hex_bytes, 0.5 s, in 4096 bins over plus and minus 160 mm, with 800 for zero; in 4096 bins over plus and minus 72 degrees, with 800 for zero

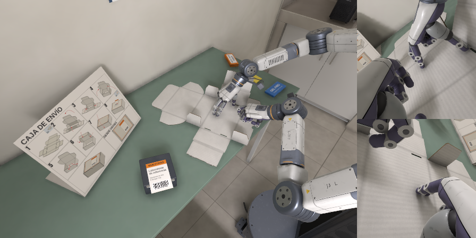R 235 751 737, -3 100 1, -82 -2 -57, 96, tips 14 -12 123, 23 106 124, 6 114 124, -10 40 66, -21 39 59. L 301 707 619, -20 97 13, 82 24 -52, 28, tips 16 -17 107, 16 -77 108, 6 -44 74, -10 -40 66, -21 -39 60. Base. Camera 764, 0 75 66, 100 0 0

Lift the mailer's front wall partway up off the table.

8008008008008008000B280E7FF80780C80780080B7A581180080080080080080080B920A7B78D8047FEB4C800800800800800800800800800800800800800800800800800800
